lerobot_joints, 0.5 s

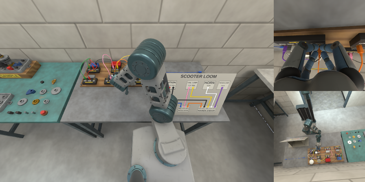R joints -15 -50 16 138 41 8 12, 547 230 910, 67 -10 -74, 59 67 45, 17, tips 0 -16 157, 15 0 156, 0 20 157, -18 0 157. Torso joints 575. Base. Head 2 56. Camera 11 165 1535, 56 2 -83, 3 -100 0
{"j1.pos": -15.2, "j2.pos": -50.0, "j3.pos": 16.3, "j4.pos": 138.1, "j5.pos": 41.1, "j6.pos": 8.4, "j7.pos": 12.3, "grip.pos": 11, "thumb_x.pos": 0.0, "thumb_y.pos": -16.1, "thumb_z.pos": 156.6, "index_x.pos": 15.0, "index_y.pos": 0.0, "index_z.pos": 155.8, "middle_x.pos": 0.0, "middle_y.pos": 20.1, "middle_z.pos": 157.0, "ring_x.pos": -18.3, "ring_y.pos": 0.0, "ring_z.pos": 157.0, "t1.pos": 575.4, "forward.pos": 0.0, "left.pos": 0.0, "turn_left.pos": 0.0, "pan.pos": 1.8, "tilt.pos": 56.3}

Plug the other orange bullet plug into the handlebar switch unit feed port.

{"j1.pos": -15.1, "j2.pos": -49.8, "j3.pos": 17.3, "j4.pos": 137.8, "j5.pos": 40.9, "j6.pos": 7.7, "j7.pos": 12.6, "grip.pos": 0, "thumb_x.pos": 0.0, "thumb_y.pos": -3.3, "thumb_z.pos": 148.3, "index_x.pos": -4.8, "index_y.pos": 0.0, "index_z.pos": 143.5, "middle_x.pos": 0.0, "middle_y.pos": -4.6, "middle_z.pos": 143.0, "ring_x.pos": 7.3, "ring_y.pos": 0.0, "ring_z.pos": 142.2, "t1.pos": 575.3, "forward.pos": 0.0, "left.pos": 0.0, "turn_left.pos": 0.0, "pan.pos": 1.8, "tilt.pos": 56.3}
